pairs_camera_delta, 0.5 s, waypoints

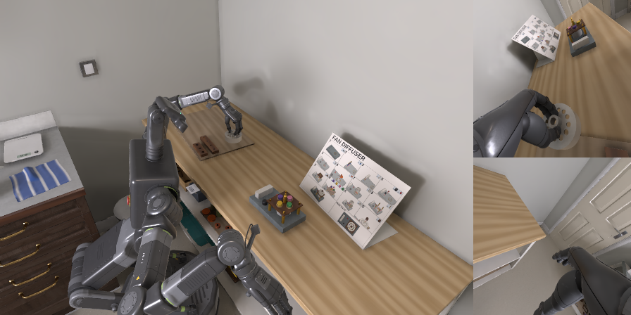R 86 403 888, 1 81 59, 87 28 -40, 96, tips 15 -12 123, 21 106 124, 4 106 125, -13 107 122, -28 104 102. L -18 -137 1705, 0 81 59, -86 -30 41, 17, tips 15 -30 124, 23 -63 125, 6 -62 125, -10 -43 56, -22 -42 51. Base. Camera 1033, -1 -81 -59

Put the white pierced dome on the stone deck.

R: position x=+1 y=+0 z=+0 rotation rx=+0.0 ry=+0.0 rz=-0.1 thumb thumb_x=+0 thumb_y=+0 thumb_z=+0 | L: position x=+59 y=+61 z=-119 rotation rx=-0.4 ry=+11.0 rz=+7.9 grip=-15 thumb thumb_x=+0 thumb_y=-17 thumb_z=-5 index index_x=-1 index_y=+9 index_z=-3 middle middle_x=+0 middle_y=+9 middle_z=-3 ring ring_x=+0 ring_y=+0 ring_z=+0 little little_x=+1 little_y=+1 little_z=+1 | base forward=+0 left=+0 turn_left=+0.0
